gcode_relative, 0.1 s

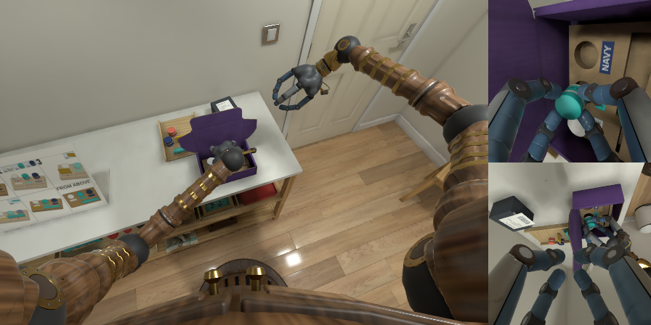R 760 -201 299, -2 69 -72, -72 48 49, 26, tips 0 -23 179, 23 0 179, 0 23 179, -22 0 179. L 663 44 74, 59 15 -79, -38 -82 -44, 38, tips 0 29 178, 29 1 178, 0 -29 178, -29 1 178. Base. Camera 106 -8 919, 52 -4 -86, -8 -100 0

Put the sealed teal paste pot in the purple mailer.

T1 G91 G1 X0.0 Y0.0 Z0.0 A0.0 B0.0 C0.0 S25.8
T2 G91 G1 X1.0 Y-0.4 Z-3.0 A-0.5 B0.0 C0.0 S23.9
